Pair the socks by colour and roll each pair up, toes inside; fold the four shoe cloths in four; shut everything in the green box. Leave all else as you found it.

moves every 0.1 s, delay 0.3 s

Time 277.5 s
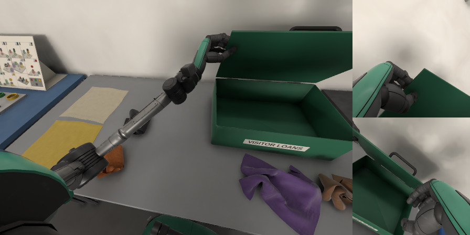C548 R601521302501600507516493598032t515523624i521570626m504570625r488571622l473573609e628526219 L543537355598499518515563424000t516458622i521444624m505443624r487442621l472440610e435586286 E519540

hold
hold
R500500500500500500500
hold
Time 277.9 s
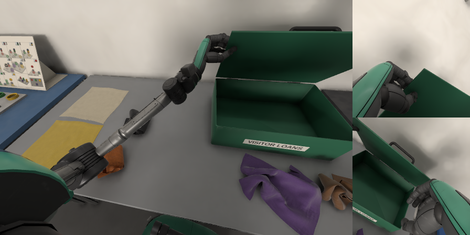C548 R605524293502600510516490598032t515523624i521570626m504570625r488571622l473573609e629527201 L543537355598499518515563424000t515458622i521444624m505443624r487442621l472440610e435587286 E519540

hold
hold
R501500500
R501500501
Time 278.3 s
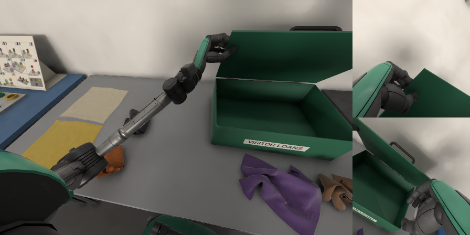C548 R605524293502600510516490598032t515523624i521570626m504570625r488571622l473573609e629527201 L543537355598499518515563424000t515458622i521444624m505443624r487442621l472440610e435586286 E519540

Lt503480490i499514494l502502499
R501500500
hold
Lr500502500l501501500
hold
L501497502498500500500
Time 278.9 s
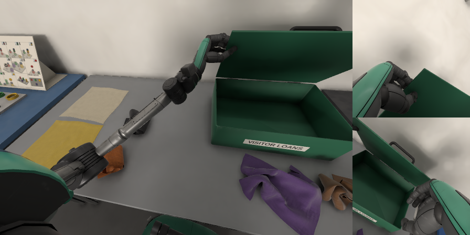C548 R606524294502600510516490598032t515523624i521570626m504570625r488571622l473573609e629527201 L543537355598499518515563424000t516458622i520444624m505443624r487442621l473440609e435586286 E519540

L502495506496500501500
L503492511494500501500r500503499
L503490515492500502500e488468526
L503489518490499502500e486459530
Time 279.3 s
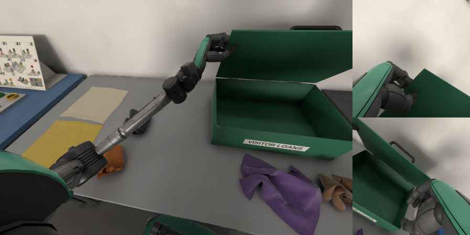C548 R606524294502600510516490598032t515523624i521570626m504570625r488571622l473573609e629527201 L544536356598500518514561422000t516458622i520444624m505442624r487442622l473439610e434584289 E519540

L503489521489499502500e489456529
L504490522488500503500e493457525
L504491522488500503500e492445525
L504494520490499503500e490432524
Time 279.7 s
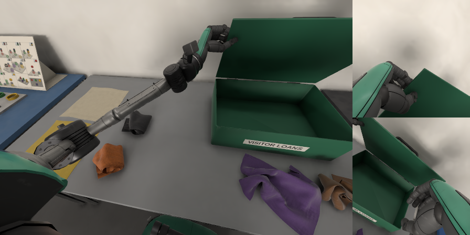C548 R606524294502600510516490598032t515523624i521570626m504570625r488571622l473573609e629528201 L545532363598504517513550415000t516458622i520444624m505442624r487442622l473439610e429569300 E519540

L503495519491499502500r501504499l499502499e494426519
L503496520490500502500e501424512
L502496522490500503500e508421505
L501497523490499503500e516423499
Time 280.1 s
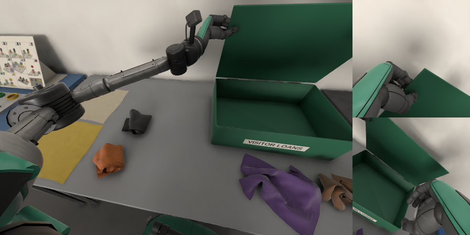C548 R606524294502600510516490598032t515523624i521570626m504570625r488571622l473573609e629527201 L547528370598509516511539409000t516458622i520444624m505442624r487442622l473439610e427550308 E519540

Re500499500 L500497525489499503500e524431494
L499497526488499503500t501479490i500516493m500506498l501501500e527443491
L499498527488499503500e528458491
L499499527488498503500e525473493
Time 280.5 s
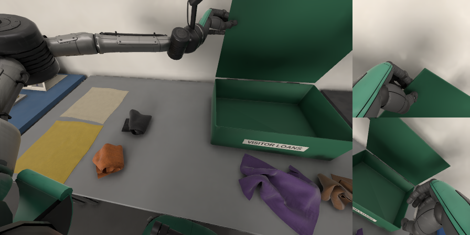C548 R606525294502600510516490598032t515523624i521570626m504570625r488571622l473573609e628528201 L549526380598515514510524403000t516458622i520444624m505443624r488443622l472440609e432512311 E519540

L499499524489499503500t501477489i497514494l500501500e522484496
L498500520490499502500e519491498
L499501517491499502500
L500502515492499502500i499516493l500501500
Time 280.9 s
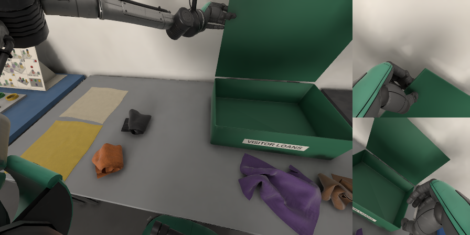C548 R606524294502600510516490598032t515523624i521570626m504570625r488571622l473573609e628527201 L550525389597520512510509401000t517459622i523444624m504444624r488443622l473441609e441501308 E519540

L500502513494500502500
L499502509495500501500
L499502505
L498501501498500500500
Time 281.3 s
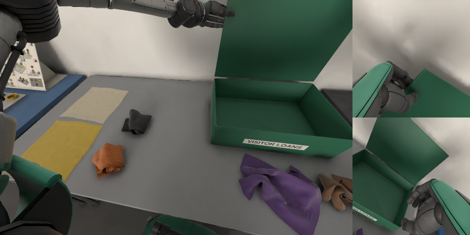C548 R606524294502600510516490598032t515523624i521570626m504570625r488571622l473573609e628527201 L551526396597524510511497401000t516458622i522444624m504443624r488443622l473441609e448499308 E519540

L498501499
hold
hold
L499502501499500501500
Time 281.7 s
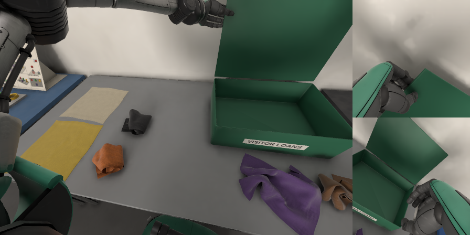C548 R606524294502600510516490598032t515523624i521570626m504570625r488571622l473573609e628527201 L551526398597524509511493401000t516459622i523444624m504443624r488443622l473442609e451500308 E519540

L499502504498500501500t501476489l501501500
L500502506497501501500
L500503506496501501500
L500503505
hold
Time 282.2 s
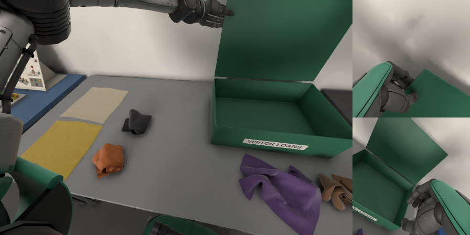C548 R606524294502600510516490598032t515523624i521570626m504570625r488571622l473573609e628527201 L552526399596525508511491401000t516459623i523445624m504444624r488443622l473442609e452500309 E519540

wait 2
Lt501485494i498508497m500503499r500502499
Lt500499500i500501500m500501500r500501500
Lt500501500i500499500m500499500r500499500l500499500
L500503501t500501500i501498500m500498500r500498500l500498500
Lt501499499i501497500m500497500r500497500l500496500
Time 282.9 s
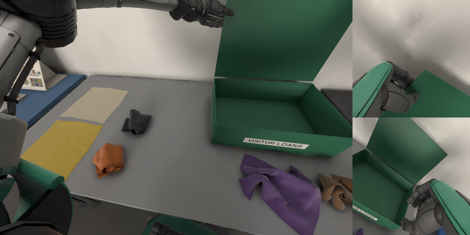C548 R606524294502600510516490598032t515523624i521570626m504570625r488571622l473573609e628527201 L552526401596526507510489401001t516460623i522445624m504444624r487443622l473442609e454502309 E519540

Lt501497498i501496500m500496500r500496500l500496500
Lt501503498i500491500m500491500r500491500l500492500
Lt500508499i499489501m500489501r500489500l500489500
Lt500509500i498491501m500492501
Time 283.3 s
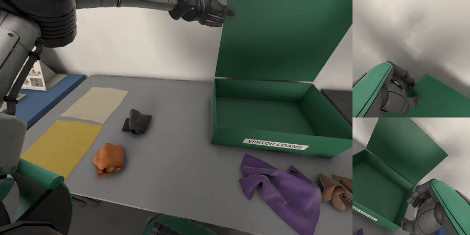C548 R606524294502600510516490598032t515523624i521570626m504570625r488571622l473573609e629527201 L551526401596526507511489401010t515468625i523443624m504442624r487441622l473440609e454502309 E519540

hold
Lt500502500i499498500
L501501498500500500500t500500501m500499500l499499500
hold
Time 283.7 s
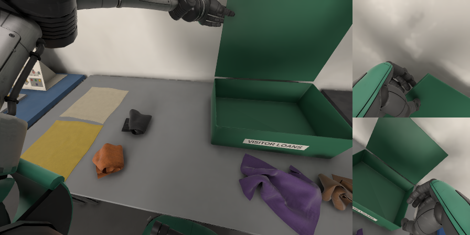C548 R606524294502600510516490598032t515523624i521570626m504570625r488571622l473573609e629527201 L552526401596526507511489401027t515475623i522432625m504431625r487431622l473429609e454502309 E519540

hold
Lt500499500
hold
hold
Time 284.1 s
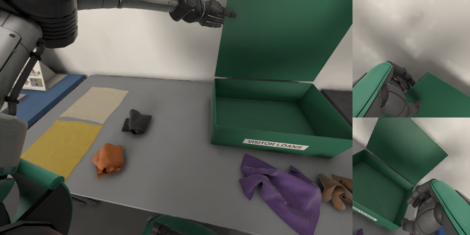C548 R606524294502600510516490598032t515523624i521570626m504570625r488571622l473573609e629527201 L552527401596526507511488401032t515477625i521431625m504430625r487429622l472427609e454502309 E519540

hold
L489499501
L477499502
L471499503e472506502
L472500502501500500500
L472501503
L475499502501501500500i500499500
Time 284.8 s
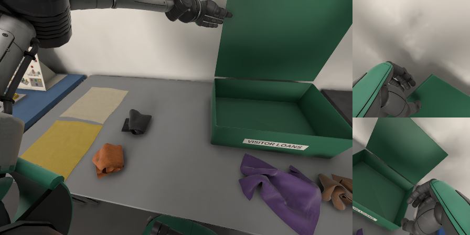C548 R606524294502600510516490598032t515523624i521570626m504570625r488571622l473573609e628527201 L547527401596526507511489401031t515476624i521431625m504430625r487429622l472427609e450502309 E519540

L481502499501503501500
L486503496502505503500t500501500m500499500e481516502
L488505494503506504500e482516501
L487505494503507505500i500499500r500499499l500499500e484515501
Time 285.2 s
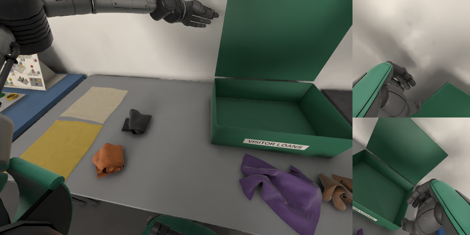C548 R606524294502600510516490598032t515523624i521570626m504570625r488571622l473573609e629527201 L536527402596526508511490401031t515476624i521430625m504430625r487429622l472427609e439505309 E519540

L487505493503507506500e484515500
L486505492504508506500t500501500m500499500r500498500e485516499
L485508491504509506500e486513499
L484505491504509506500t500502500i500499500m500499500l501499500e487511498
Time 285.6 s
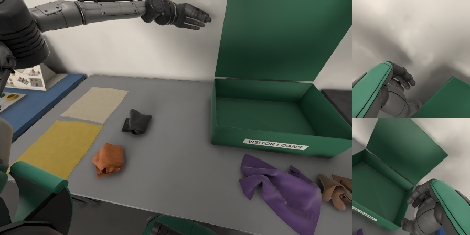C548 R606524294502600510516490598032t515523624i521570626m504570625r488571622l473573609e629528201 L529529400595532500501495400033t515477625i521429625m504429625r487429622l472427609e430512309 E519540

L484509490504509507500t500501500e488512498
L484508490504510507500t500501500i500498500m500499500r500499500l500498500e489509497
L484509490504510507500t500501500i500499500
L483509490505511507500t500502500i500499500m500498500r500498500
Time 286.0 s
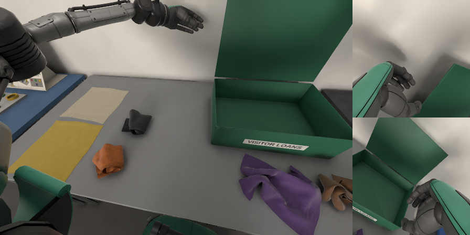C548 R606525294502600510516490598032t515523624i521570626m504570625r488571622l473573609e629528201 L522532396591541491489501401035t515478624i521428625m504428625r487428622l472426609e424518309 E519540

L483511488505511508500m500499500r500499500l500499500
L482511488505511508500i500499500m500499500r500499500l500499500
L483511488505512508500t500501500m500499500
L483511488505512508500t500501500i500498500m500498500r500498500l500498500
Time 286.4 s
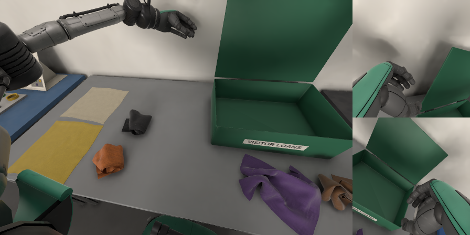C548 R606525294502600510516490598032t515523624i521570626m504570625r488571622l473573609e629527201 L515537391583552481474506404038t515480624i521427625m504427625r487426622l472424609e420521307 E519540

L483513487505512509500r500499500
L483513487506512509500t500502500i500498500r500498500
L483514487506512509500
L483514486505513509500t500502500i500499500m500499500l500499500
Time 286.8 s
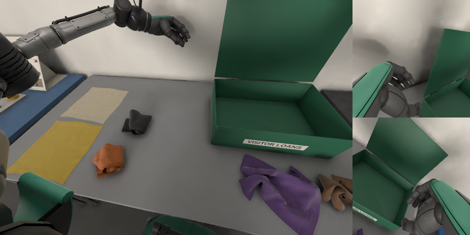C548 R606525294502600510516490598032t515523624i521570626m504570625r488571622l473573609e629527201 L508541386574562473459510409040t515481624i521426625m504425625r487425622l472423609e417523306 E519540

L483514486505513509500r500499500
L483515486506512509500t500502500i500499500m500498500r500499500l500498500
L484516485506512509500r500499500
L484516485506513509500i500498500m500498500r500498500l500498500e494497496
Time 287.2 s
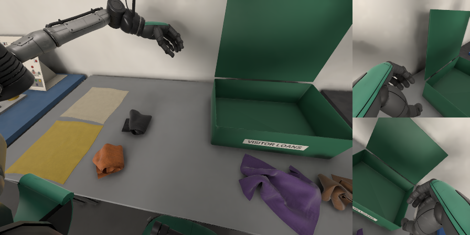C548 R606525294502600510516490598032t515523624i521570626m504570625r488571622l473573609e629527201 L499549379557575466440510421043t515482624i521424625m504424625r487423622l472422609e414525305 E519540

L485516485506513509500m500499500
L485515485506513510500t500502500i500498500m500499500r500498500l500498500
L485516485505513510500m500499500
L486517485505512509500r500499500
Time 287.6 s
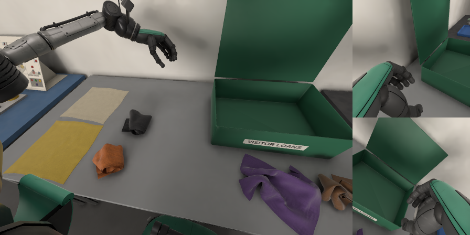C548 R606524294502600510516490598032t515523624i521570626m504570625r488571622l473573609e629527201 L491556373540584465425509434047t515484624i521423625m504422625r487422622l472420609e411524303 E519540

L486518485506512509500i500499500m500499500
L486517485506512509500t501501500i500498500m500498500r500498500l500499500
L487516485505512509500
L488517486505512508500t500502500l500498500
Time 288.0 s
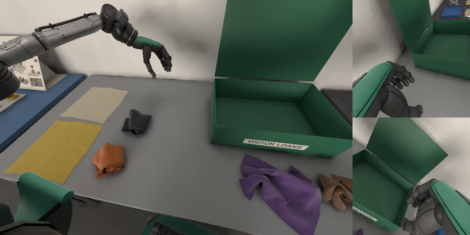C548 R606524294502600510516490598032t515523624i521570626m504570625r488571622l473573609e629527201 L484564367522592467414502449049t514486624i521421625m504421625r487420622l472418609e408524301 E519540

L488517486505512508500
L489517486505511508500t500502500i500499500m500499500r500499500
L489516486505511508500
L489516486505511508500i500498500m500498500r500499500l501499500
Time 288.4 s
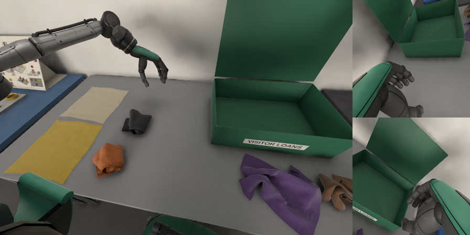C548 R606524294502600510516490598032t515523624i521570626m504570625r488571622l473573609e629527201 L479570361506596472407496464052t515486624i521419625m504419625r487419622l472417609e406525299 E519540

L490516487505510507500t500501500m500499500r500499500
L491516487505510507500t500501500m500499500r500499500
L491515487504510507500r500499500e494498494
L491514488504509507500t500501500i500499500m500499500r500499500l500499500
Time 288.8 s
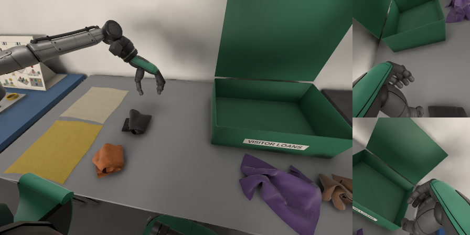C548 R606524294502600510516490598032t515523624i521570626m504570625r488571622l473573609e629527201 L473579355489598481403485480055t515488624i521418625m504418625r487418622l472415609e402526297 E519540

L492513489504508506500
L493513489504508506500t500501500m500499500r500499500l500499500
L493512491503508505500t500501500
L494512491503507505500t500501500i500499500m500499500r500499500
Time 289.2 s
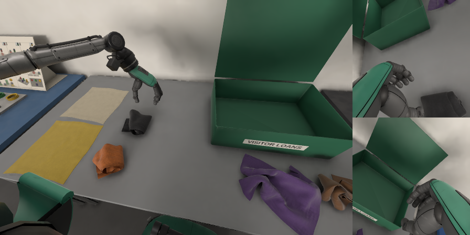C548 R606525294502600510516490598032t515523624i521570626m504570625r488571622l473573609e629527201 L469585351478597489403477491056t515489624i521417625m504417625r487417622l473415609e401526295 E519540

L494511491503506505500t500501500
L495509492503506504500
hold
L499501499
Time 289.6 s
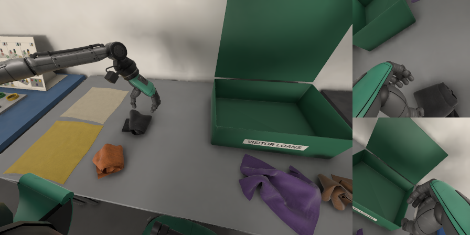C548 R606525294502600510516490598032t515523624i521570626m504570625r488571622l473573609e629527201 L466591347469595498405469501059t515490624i521416625m504416625r487416622l473414609e398528293 E519540

hold
hold
L500511499
L500522499500500499500
L499527500500500498500
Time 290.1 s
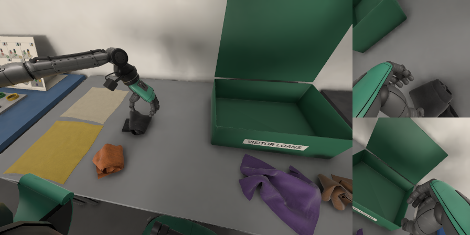C548 R606525294502600510516490598032t515523624i521570626m504570625r488571622l473573609e629527201 L464593345466594502406466505059t515490624i522416625m504416625r487416622l473414609e398528292 E519540

L499526500500500498500t500499500i499501500
L499521500m500501500
L500516500500500499500i500501500m500500501r500501500l500501500
L500513500500500498500t500495500i500503500m500501500r500506500l500506500
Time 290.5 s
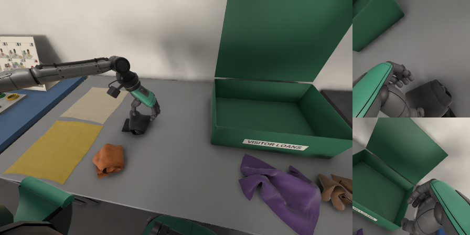C548 R606525294502600510516490598032t515523624i521570626m504570625r488571622l473573609e629527201 L464601345468595501405468505059t515490624i521416625m504416625r487416622l473414609e398530293 E519540

L499513499t500498500m500503500r500503500l500502500
L498508500t500497500m500502500r500505500l500505500
L497504500t501492499i500504500m500503499r500504500l500504500
L497502500t500496500i500504500m500504500r500503500l500503500
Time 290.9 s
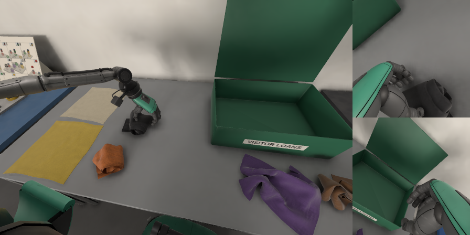C548 R606525294502600510516490598032t515523624i521570626m504570625r488571622l473573609e629527201 L464609345470595501405470505055t515488625i521418625m504417625r487419622l473418610e399533293 E519540

L496502500t500496500i500505500m500505500r500504500l500503500
L496502500t500496500i500505500m500504500l500503500
L496502500i500504500m500505500r500505500l500504500
L496502500t500496500i500504500m500505500r500505500l500504500e499497499
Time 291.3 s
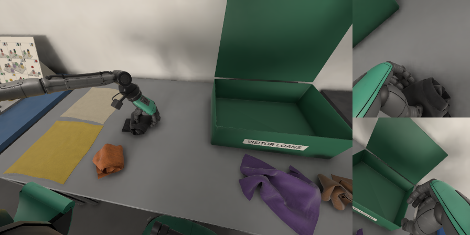C548 R606525294502600510516490598032t515523624i521570626m504570625r488571622l473573609e629527201 L463611346470595501405470505048t515484624i521422625m504420625r487423622l473421609e398533293 E519540

L496502500t500496500i500504500m500505500r500506500l500504500
L497502500500500502500i500504500m500505500l500504500
L497501500500500504500t500494500i500504500m500505500r500505500l500504500
L498501500500500506500t500496500i500504500m500505500l500505500
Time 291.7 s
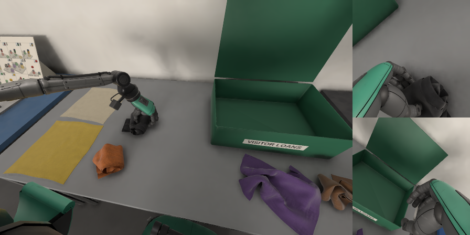C548 R606525294502600510516490598032t515523624i521570626m504570625r488571622l473573609e629527201 L462611346470595501405470505039t515481624i521427625m504426625r487428622l472425609e398533293 E519540

L498502500500500508500t500494500i500504500m500505500r500506500l500505500
L498502500501500509500i500504500m500505500l500505500
L498502500501500510500t500493500i500504500m500505500r500505500l500506500
L498502499500500513500t500495500i500504500m500505500
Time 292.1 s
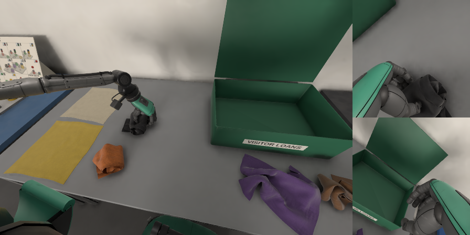C548 R606525294502600510516490598032t515523624i521570626m504570625r488571622l473573609e629528201 L461611346464593501407464504029t515476624i521433625m504433625r487434622l472431610e400532294 E519540

L498502500500500514500t500494500i500504500m500505500
L499501501501500509500t500498499i500504500
L499501500t501489497i500503499m500502499r500504500l500503500
L499501499500500501500t501481495i500507498m500504498r500505500l500504500
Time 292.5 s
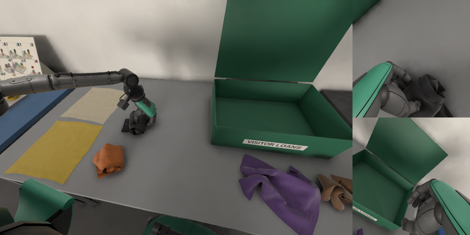C548 R606525294502600510516490598032t515523624i521570626m504570625r488571622l473573609e629528201 L460612346451587502413451504022t515474625i521437625m504437626r487439622l472437610e403531297 E519540

Lt502476493i500509497m500506498
Lm500505498
hold
Lt502481494i499509497m500505498l500501500
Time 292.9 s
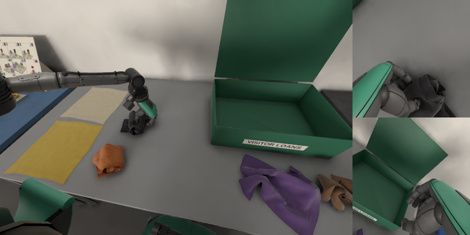C548 R606525294502600510516490598032t515523624i521570626m504570625r488571622l473573609e629528201 L459612346444583503417444504015t515470624i521440625m504440625r487443622l472440610e405531299 E519540

hold
Lr500501500
Lr500502500l500501500
Lt502480493m501505498
hold
Li500510497
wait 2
Lm500505498l501501500
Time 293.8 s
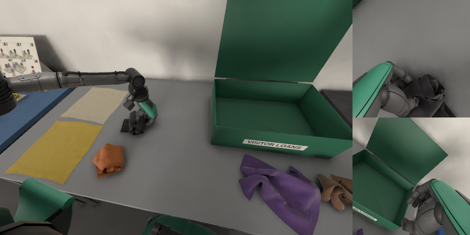C548 R606525294502600510516490598032t515523624i521570626m504570625r488571622l473573609e629528201 L459612346444583503417444504010t515467624i521441625m504442625r487445622l472444610e405531299 E519540

hold
L499501500
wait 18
L497491499
L494480499
L493474500m500505498e493489494
L493471501500499500500e493490494
L497464501500495499500e493492494
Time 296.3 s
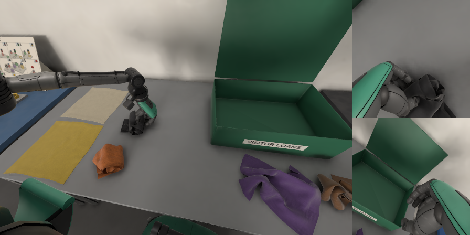C548 R606525294502600510516490598032t515523624i521570626m504570625r488571622l473573609e629528201 L459610346444583503417444504010t515466624i521441625m504442625r487445622l473445609e405531299 E519540

L501456501501490498500r501501499e493490493
L506452502501488498500
L510452501501487498500
L514455501501487498500r500501500
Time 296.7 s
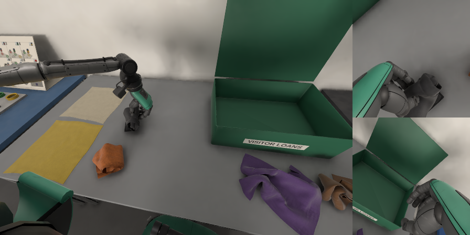C548 R606524293502600510516490598032t515523624i521570626m504570625r488571622l473573609e629527201 L456594345445584500416445499009t515466624i521441625m504442625r487445622l473445609e400525294 E519540

L519457502501488498500m500506498
L525460502501488498500
L529463502502487498500e516482509
L534467501502487498500i499510497
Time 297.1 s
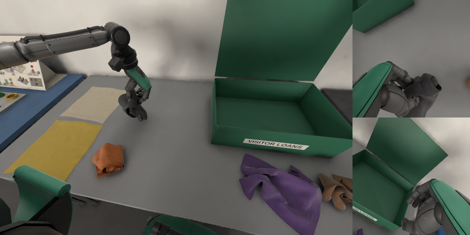C548 R606524293502600510516490598032t515523624i521570626m504570625r488571622l473573609e629527201 L460577346448585493416448485009t514466624i521441625m504442625r488445622l473445609e401521295 E519540

L535473501501488498500
L522485501t503480493r500502500l500501500
L507495500500498500500m501506498
L500499500
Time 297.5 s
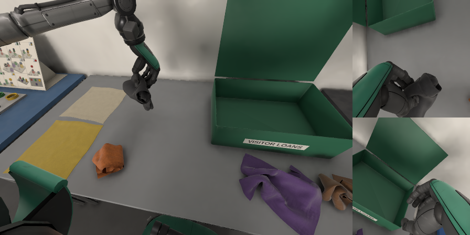C548 R606524294502600510516490598032t515523624i521570626m504570625r488571622l473573609e629527201 L473561346453587486419451468009t514466624i521441625m503442625r488446622l473445609e408515299 E519540

Li500511496r500502499
hold
hold
hold
